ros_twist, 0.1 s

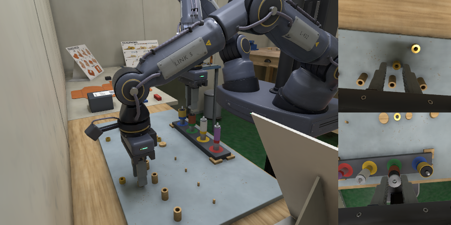R 405 -5 934, 0 0 -100, 0 -100 0, 23. L 652 167 847, -1 0 -100, 0 -100 0, 29. Base. Camera 756 577 1174, -39 -85 -37, -90 43 -3

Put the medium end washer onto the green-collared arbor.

right_twist: {linear: {x: -0.006, y: 0.002, z: -0.002}, angular: {x: 0.00, y: 0.00, z: 0.00}}
right_gripper: {position: 0.000}
left_twist: {linear: {x: 0.000, y: 0.000, z: 0.000}, angular: {x: 0.00, y: 0.00, z: 0.00}}
left_gripper: {position: 0.029}
cmd_vel: {linear: {x: 0.000, y: 0.000}, angular: {z: 0.00}}
